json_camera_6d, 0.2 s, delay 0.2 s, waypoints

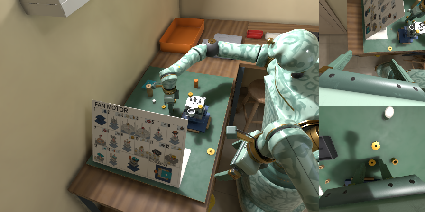R 64 7 1186, 11 69 71, 14 -72 68, 38. L 202 159 645, -31 41 86, 58 -63 51, 110. Base. Camera 1728, -11 -69 -72
{"right": {"position": [0.064, 0.007, 1.186], "rotation": [-0.985, -0.026, 0.173, 0.138, -0.722, 0.678], "gripper": 0.038}, "left": {"position": [0.202, 0.159, 0.645], "rotation": [-0.753, -0.657, 0.042, 0.580, -0.632, 0.514], "gripper": 0.110}, "base": [0.000, 0.000, 0.000]}

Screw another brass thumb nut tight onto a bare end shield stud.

{"right": {"position": [0.065, 0.018, 1.198], "rotation": [-0.985, -0.026, 0.171, 0.137, -0.722, 0.678], "gripper": 0.038}, "left": {"position": [0.203, 0.159, 0.645], "rotation": [-0.753, -0.657, 0.042, 0.580, -0.632, 0.514], "gripper": 0.110}, "base": [0.000, 0.000, 0.000]}
